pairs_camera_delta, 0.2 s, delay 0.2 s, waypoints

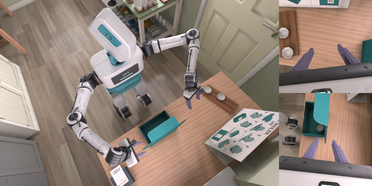R 9 322 877, 46 18 87, 47 78 -41, 50. L 398 71 1095, 35 63 70, -68 68 -27, 90. Base. Camera 1954, -9 -40 -91

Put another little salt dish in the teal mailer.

R: position x=+0 y=+0 z=+0 rotation rx=+0.2 ry=+0.1 rz=+0.2 | L: position x=+93 y=-30 z=+15 rotation rx=+1.9 ry=-4.7 rz=-5.3 | base forward=+0 left=+0 turn_left=+0.0
